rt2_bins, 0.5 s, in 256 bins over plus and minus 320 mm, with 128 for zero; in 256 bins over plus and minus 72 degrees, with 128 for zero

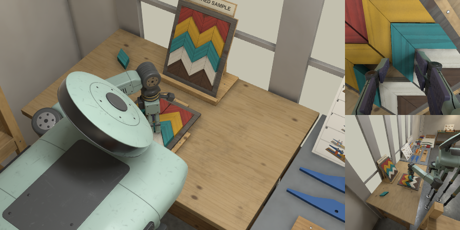R 519 187 906, 0 1 -100, -71 -71 0, 49. Base. Camera -324 -541 2177, 54 40 -74, 57 -82 -3

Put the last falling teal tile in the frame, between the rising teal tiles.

0 153 145 133 128 128 98 137 128 128 128
